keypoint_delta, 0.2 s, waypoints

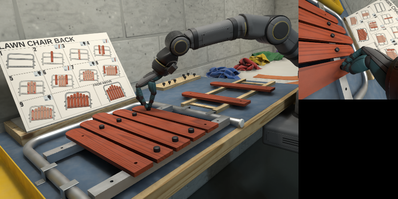R -29 230 753, -1 100 0, -98 -1 19, 0, tips 12 32 105, 20 41 105, 6 44 104. Base. Camera 289, -3 27 96, 100 10 0

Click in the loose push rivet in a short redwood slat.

R501500500506500499498500501t501508497i499497499m499496499 B500499500
